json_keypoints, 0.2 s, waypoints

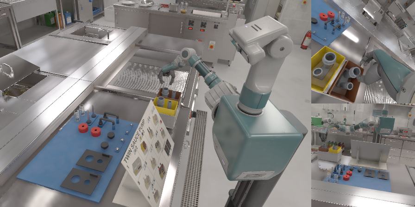R 165 -701 215, -2 1 -100, 92 -39 -2, 37, tips 15 20 125, 24 72 126, 6 73 125, -10 40 66, -22 39 60. Base. Camera 412 505 892, -13 -81 -57, -99 10 8
{"arm": {"points": [166.7, -702.2, 335.3, 138.7, -690.1, 215.8, 190.9, -712.0, 214.8], "thumb": [14.8, 20.4, 124.6], "index": [23.6, 71.5, 125.7], "middle": [5.9, 72.6, 125.3], "ring": [-10.0, 39.8, 66.3], "little": [-21.5, 39.2, 59.6]}, "base": [0.0, 0.0, 0.000]}

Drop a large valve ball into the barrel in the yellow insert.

{"arm": {"points": [167.1, -702.5, 356.9, 144.0, -692.2, 237.4, 186.0, -709.8, 236.5], "thumb": [15.4, 28.8, 123.6], "index": [23.6, 64.9, 125.2], "middle": [5.9, 67.5, 125.3], "ring": [-10.0, 40.3, 65.4], "little": [-20.7, 38.8, 59.8]}, "base": [0.2, 0.0, -0.001]}
